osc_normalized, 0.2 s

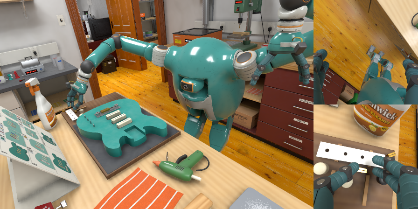R 526 -548 926, 52 -24 -82, -6 -97 24, 23, tips 0 -20 145, 12 19 147, -12 19 147. L 287 380 1134, 0 1 -100, 50 -87 0, 126, tips 0 75 145, 12 -74 147, -12 -74 147. Base. Camera 959 438 1397, -67 -57 -48, -60 79 -11

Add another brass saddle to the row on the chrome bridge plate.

[0.002, 0.001, -0.032, 0.000, 0.000, 0.000, 0.64, 0.000, 0.000, 0.000, 0.000, 0.000, 0.000, 0.000, 0.000, 0.000, 0.000, 0.000, 0.000, 0.000, 0.000, 0.000, -1.00, 0.000, 0.000, 0.000, 0.000, 0.000, 0.000, 0.000, 0.000, 0.000, 0.000, 0.000, 0.000]
